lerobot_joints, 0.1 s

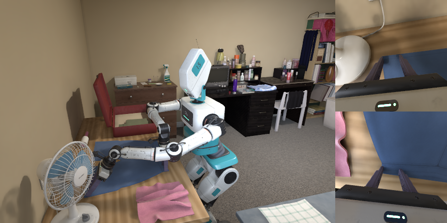R joints 94 -13 -95 81 -85 85 -83, 348 146 15, 0 0 -100, -7 -100 0, 56. L joints 75 17 -61 39 51 -57 17, 794 231 19, 62 -4 -79, -6 -100 0, 56. Torso joints 205. Base. Camera 642 1236 783, -27 -90 -34, -96 29 -2
{"right_j1.pos": 94.2, "right_j2.pos": -12.5, "right_j3.pos": -95.1, "right_j4.pos": 81.3, "right_j5.pos": -84.8, "right_j6.pos": 84.6, "right_j7.pos": -82.8, "right_grip.pos": 44, "left_j1.pos": 75.1, "left_j2.pos": 17.0, "left_j3.pos": -60.7, "left_j4.pos": 39.4, "left_j5.pos": 51.4, "left_j6.pos": -57.3, "left_j7.pos": 17.1, "left_grip.pos": 44, "t1.pos": 204.9, "forward.pos": 0.0, "left.pos": 0.0, "turn_left.pos": 0.0}

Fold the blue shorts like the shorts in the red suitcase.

{"right_j1.pos": 94.2, "right_j2.pos": -12.5, "right_j3.pos": -95.0, "right_j4.pos": 81.3, "right_j5.pos": -84.7, "right_j6.pos": 84.6, "right_j7.pos": -82.9, "right_grip.pos": 44, "left_j1.pos": 75.2, "left_j2.pos": 16.8, "left_j3.pos": -60.6, "left_j4.pos": 39.2, "left_j5.pos": 51.3, "left_j6.pos": -57.3, "left_j7.pos": 17.1, "left_grip.pos": 44, "t1.pos": 204.7, "forward.pos": 0.0, "left.pos": 0.0, "turn_left.pos": 0.0}
